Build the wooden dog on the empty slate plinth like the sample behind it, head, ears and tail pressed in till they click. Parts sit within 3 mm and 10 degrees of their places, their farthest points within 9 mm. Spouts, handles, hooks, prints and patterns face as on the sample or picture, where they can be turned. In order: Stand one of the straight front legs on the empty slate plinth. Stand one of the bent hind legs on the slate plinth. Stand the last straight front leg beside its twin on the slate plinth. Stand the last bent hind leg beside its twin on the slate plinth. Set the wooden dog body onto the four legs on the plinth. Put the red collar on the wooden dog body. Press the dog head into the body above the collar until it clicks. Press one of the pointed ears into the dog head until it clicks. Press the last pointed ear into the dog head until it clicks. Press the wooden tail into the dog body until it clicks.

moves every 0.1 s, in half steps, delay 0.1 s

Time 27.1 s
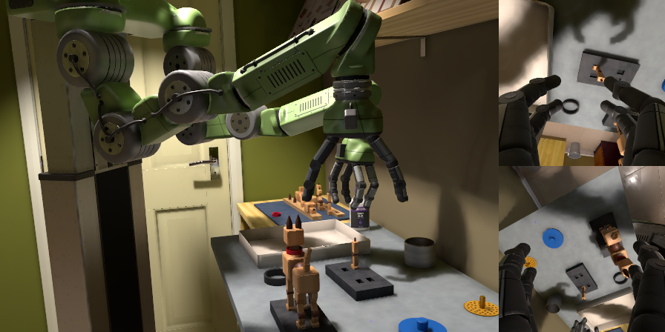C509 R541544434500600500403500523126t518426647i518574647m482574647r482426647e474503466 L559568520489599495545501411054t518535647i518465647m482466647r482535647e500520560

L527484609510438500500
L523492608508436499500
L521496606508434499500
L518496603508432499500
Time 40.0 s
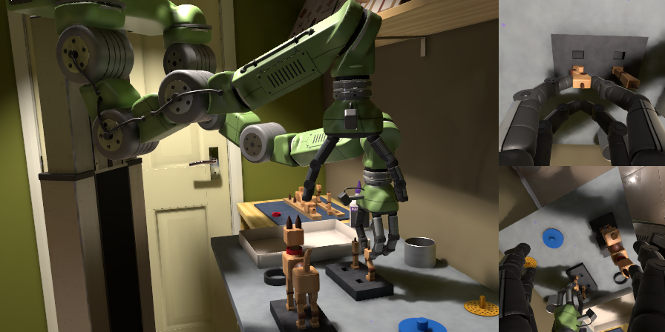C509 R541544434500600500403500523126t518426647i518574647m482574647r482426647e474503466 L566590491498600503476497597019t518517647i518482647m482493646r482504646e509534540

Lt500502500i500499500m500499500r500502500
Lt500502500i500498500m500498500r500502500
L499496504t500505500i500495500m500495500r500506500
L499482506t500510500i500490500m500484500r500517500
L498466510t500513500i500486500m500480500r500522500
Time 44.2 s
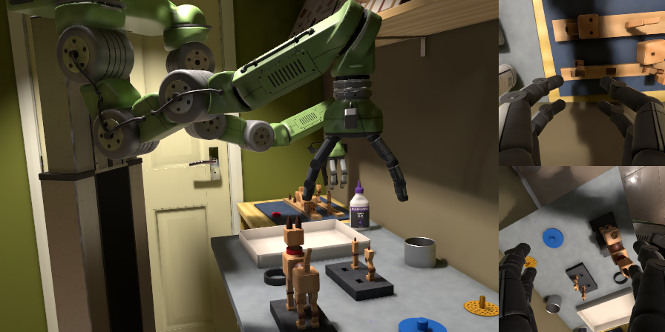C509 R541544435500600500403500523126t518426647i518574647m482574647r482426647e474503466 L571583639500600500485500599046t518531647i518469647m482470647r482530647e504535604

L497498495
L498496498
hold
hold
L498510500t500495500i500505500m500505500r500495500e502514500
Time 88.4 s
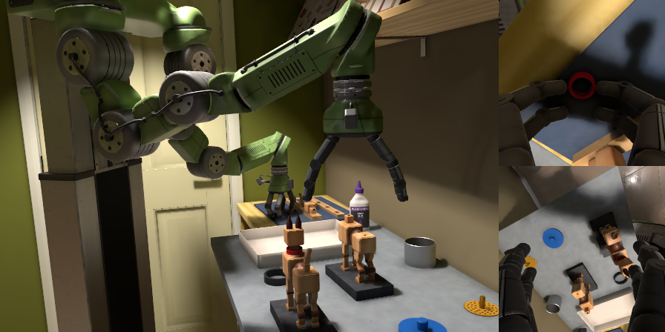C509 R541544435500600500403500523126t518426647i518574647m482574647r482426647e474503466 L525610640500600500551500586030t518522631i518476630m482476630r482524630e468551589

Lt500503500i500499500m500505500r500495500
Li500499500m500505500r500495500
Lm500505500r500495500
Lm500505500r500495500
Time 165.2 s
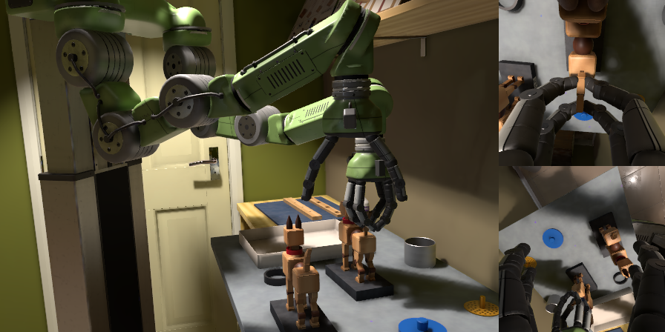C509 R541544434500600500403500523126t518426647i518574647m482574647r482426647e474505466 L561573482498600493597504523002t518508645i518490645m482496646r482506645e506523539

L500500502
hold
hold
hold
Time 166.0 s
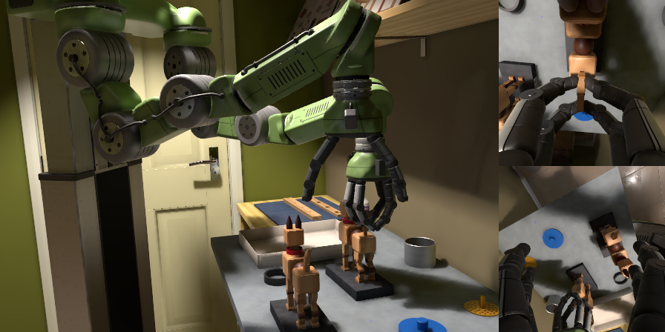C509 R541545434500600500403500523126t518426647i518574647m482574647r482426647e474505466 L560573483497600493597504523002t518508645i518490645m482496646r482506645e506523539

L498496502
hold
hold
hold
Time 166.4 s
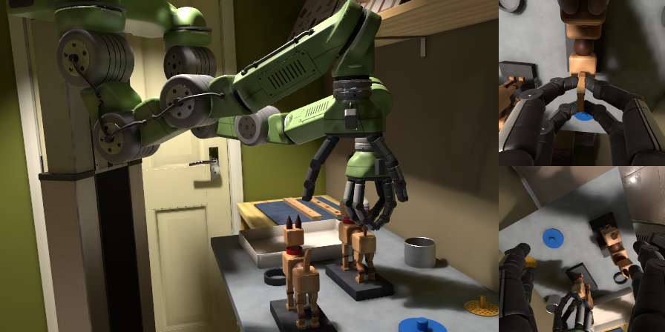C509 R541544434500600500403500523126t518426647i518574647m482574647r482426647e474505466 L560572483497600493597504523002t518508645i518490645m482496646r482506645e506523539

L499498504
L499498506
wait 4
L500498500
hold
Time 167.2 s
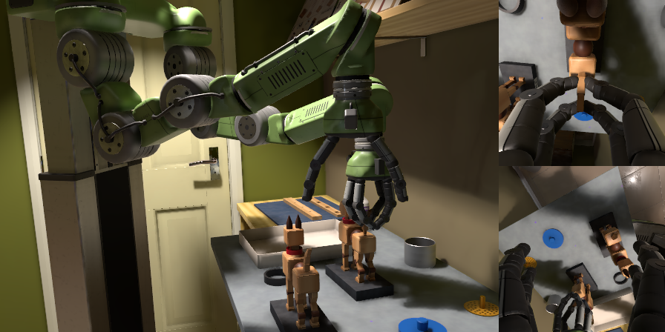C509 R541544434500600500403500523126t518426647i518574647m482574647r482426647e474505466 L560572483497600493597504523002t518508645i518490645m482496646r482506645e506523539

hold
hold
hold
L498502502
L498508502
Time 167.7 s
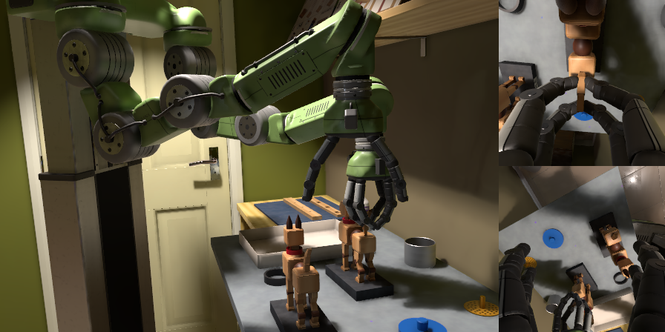C509 R541544434500600500403500523126t518426647i518574647m482574647r482426647e474505466 L561572483497600493597504523002t518508645i518490645m482496646r482506645e506523539

L498510502
L498510502
L499510504
L499510504
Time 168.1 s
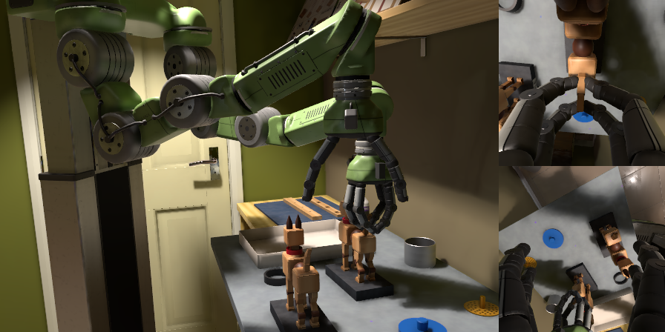C509 R541544434500600500403500523126t518426647i518574647m482574647r482426647e474505466 L560574483497600493597504523002t518508645i518490645m482496646r482506645e506524539

L497508504
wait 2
L499506504
Lt500476486i501536476m500536474r500466476
L499504504t500489495i500517492m500517491r500484492
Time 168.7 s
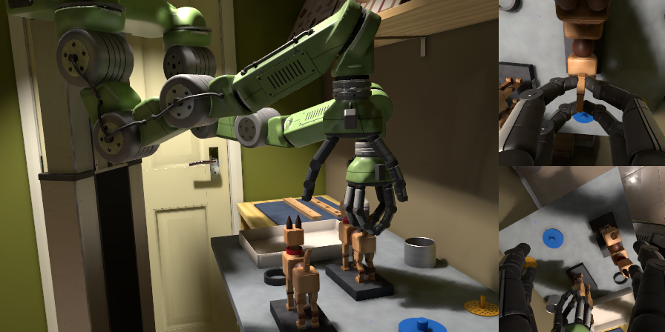C509 R541544434500600500403500523126t518426647i518574647m482574647r482426647e474505466 L561575483498600493597504523002t518508645i518490645m482496646r482506645e506524539

L497500504t500501500i500500501m500500501r500500501
Lt500501500i500499500m500499500r500501500
L497500504t500501500i500499500m500499500r500501500
L497488504t500501500i500499500m500499499r500501499
L495470503t500504500i500496500m500496499r500504499
L485448503t500512500i500489500m500486500r500512500
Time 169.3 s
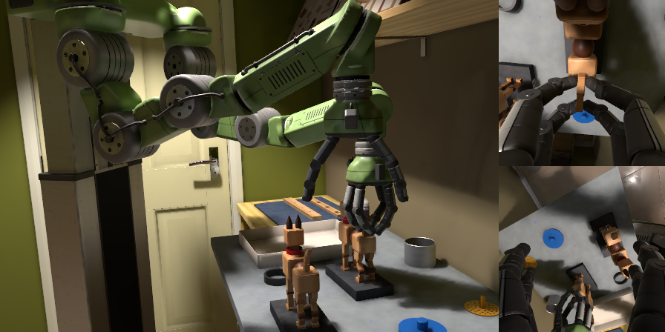C509 R541545434500600500403500523126t518426647i518574647m482574647r482426647e474505466 L560574483497600493597504523008t518511646i518487646m482494647r482509646e506524539

L469434504t500516500i500484500m500480500r500517500
L442438508502500500500t500518501i500482501m500478501r500520501
L417452509t500511500i500488500m500484500r500515500
L399472510504500501500i500495500r500509500
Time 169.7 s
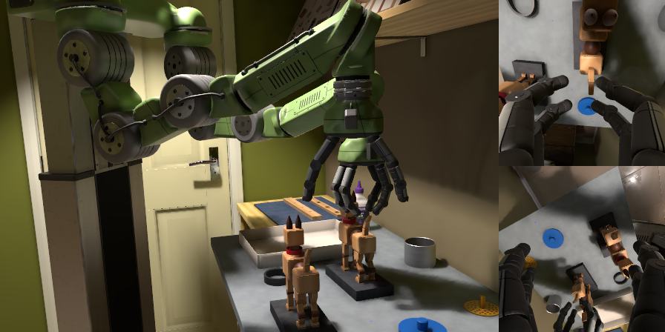C509 R541545434500600500403500523126t518426647i518574647m482574647r482426647e474505466 L555563483498600493597504523039t518528646i518472646m482476647r482524646e503521540

L390490510
L388506510504500501500
L388514512
L396520511504500501500
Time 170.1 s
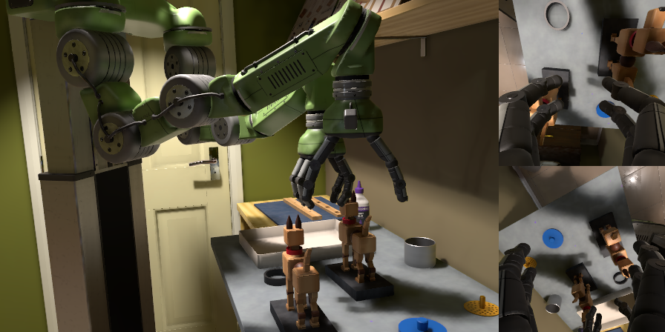C509 R541544434500600500403500523126t518426647i518574647m482574647r482426647e474505466 L533560485499600495597503523049t518533646i518467646m482467647r482533646e489523545

L407524509
L434530506
L460532505502500500500
L483522505
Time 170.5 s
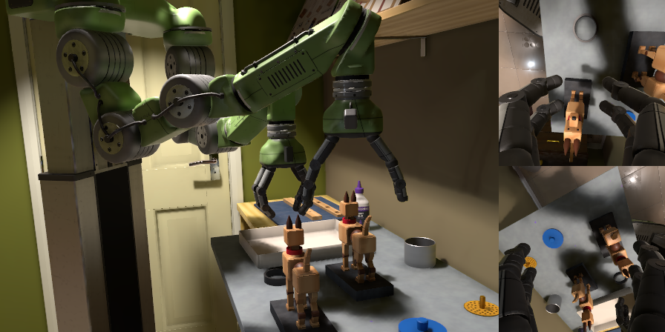C509 R541544434500600500403500523126t518426647i518574647m482574647r482426647e475505466 L515564486499600496597502523049t518533646i518467646m482467647r482533646e479529551

L493508503
hold
hold
hold
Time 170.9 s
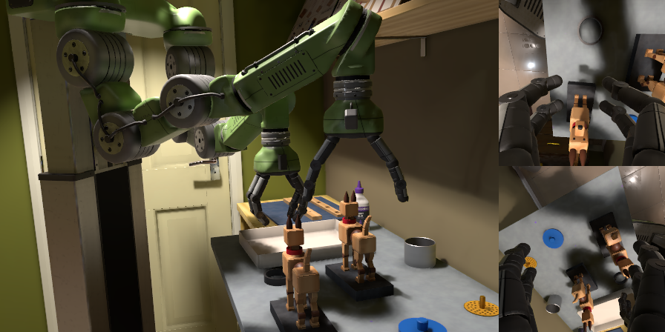C509 R541545434500600500403500523126t518426647i518574647m482574647r482426647e475505466 L513567487499600497597502523049t518533646i518467646m482467647r482533646e478531552

hold
L500500502
hold
hold
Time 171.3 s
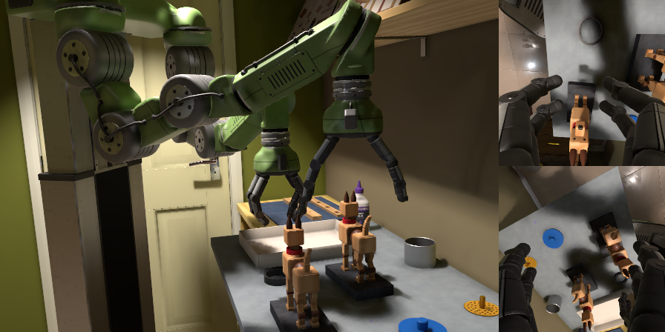C509 R541544434500600500403500523126t518426647i518574647m482574647r482426647e475505466 L513567487499600497597502523049t518533646i518467646m482467647r482533646e478531552

hold
hold
hold
hold
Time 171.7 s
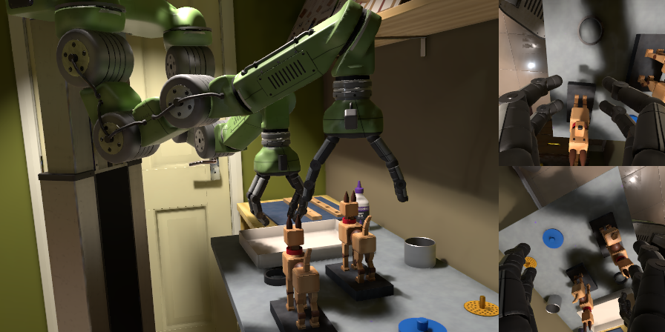C509 R541544434500600500403500523126t518426647i518574647m482574647r482426647e475505466 L513568487499600497597502523049t518533646i518467646m482467647r482533646e478531552

done
